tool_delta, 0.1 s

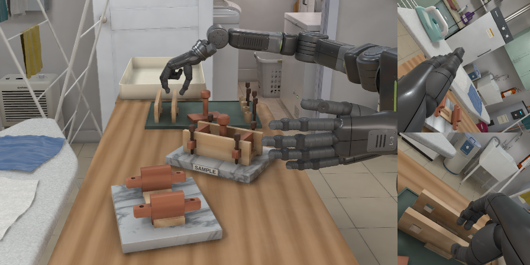R -80 417 1513, -19 98 0, -98 -19 -2, 30, tips 15 24 124, 24 69 126, 6 69 125, -10 40 66, -21 39 59. L 171 222 700, -58 -6 81, 81 -14 57, 28, tips 55 -104 74, 26 -141 101, 5 -153 102, -17 -145 97, -40 -123 85. Base. Camera 506, 0 35 94, 100 0 0

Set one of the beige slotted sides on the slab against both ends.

R500499504500500500501t500499500r500500500l500500500 L500500500500500500500i500497496m500500500r500500500l500500501
